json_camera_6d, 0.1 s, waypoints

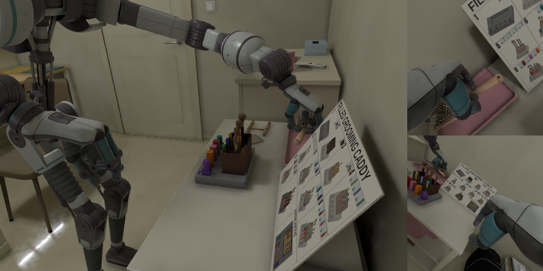R -209 85 585, 29 87 40, 95 -22 -22, 13, tips 21 34 153, 23 82 155, 9 55 93. L 343 -9 951, 7 89 45, -86 -17 47, 3, tips 25 -41 133, 27 -72 135, 9 -56 78. Base. Camera 528, -7 -90 -44
{"right": {"position": [-0.209, 0.085, 0.585], "rotation": [0.105, -0.441, 0.891, 0.951, -0.218, -0.220], "gripper": 0.013, "thumb": [0.021, 0.034, 0.153], "index": [0.023, 0.082, 0.155], "middle": [0.009, 0.055, 0.093]}, "left": {"position": [0.343, -0.009, 0.951], "rotation": [-0.497, 0.422, -0.758, -0.865, -0.169, 0.473], "gripper": 0.003, "thumb": [0.025, -0.041, 0.133], "index": [0.027, -0.072, 0.135], "middle": [0.009, -0.056, 0.078]}, "base": [0.000, 0.000, 0.000]}

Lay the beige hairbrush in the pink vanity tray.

{"right": {"position": [-0.208, 0.084, 0.585], "rotation": [0.111, -0.441, 0.891, 0.951, -0.213, -0.224], "gripper": 0.014, "thumb": [0.022, 0.034, 0.153], "index": [0.023, 0.081, 0.155], "middle": [0.009, 0.054, 0.092]}, "left": {"position": [0.417, 0.007, 1.004], "rotation": [-0.339, 0.448, -0.827, -0.937, -0.086, 0.338], "gripper": 0.000, "thumb": [0.026, -0.050, 0.128], "index": [0.029, -0.061, 0.129], "middle": [0.009, -0.055, 0.079]}, "base": [0.000, -0.001, -0.001]}
